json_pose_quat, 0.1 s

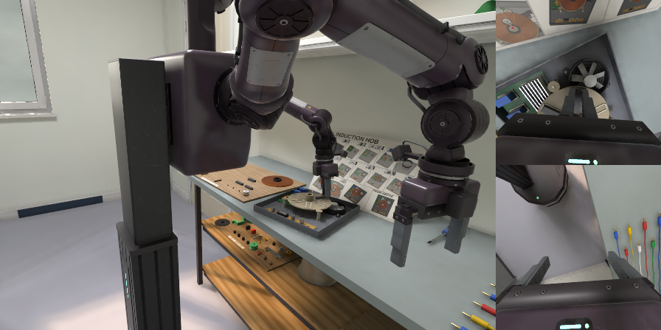R 201 -520 213, 0 0 -100, 97 -25 0, 110. L 564 -14 69, 4 -16 -99, -33 -93 14, 12. Base. Camera -275 -693 466, 55 79 -27, 83 -56 2
{"right": {"position": [0.201, -0.520, 0.213], "rotation": [0.002, 0.790, 0.613, -0.001], "gripper": 0.110}, "left": {"position": [0.564, -0.014, 0.069], "rotation": [0.075, 0.983, -0.165, 0.031], "gripper": 0.012}, "base": [0.000, 0.000, 0.000]}

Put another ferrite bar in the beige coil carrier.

{"left": {"position": [0.563, -0.012, 0.068], "rotation": [0.073, 0.983, -0.165, 0.030], "gripper": 0.009}}
